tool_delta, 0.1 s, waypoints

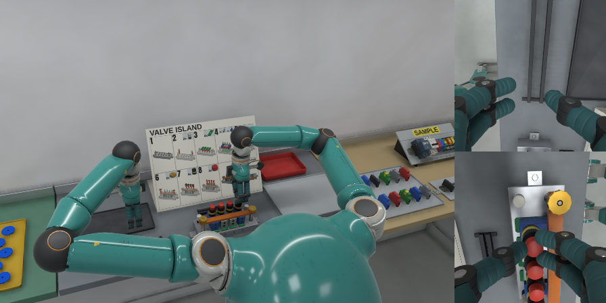R 98 867 983, 4 100 -6, 36 -7 -93, 7, tips 0 -11 144, 12 13 146, -12 13 146. L -225 828 820, 0 100 0, -35 0 94, 28, tips 0 23 145, 12 -22 147, -12 -23 147. Base. Camera 982, 4 57 82, 100 -7 0

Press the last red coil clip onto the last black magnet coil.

R500499510501500500493t500508497i500494498m500491496 L500500501500500501499t500499500i500501499m500500500 B500500500
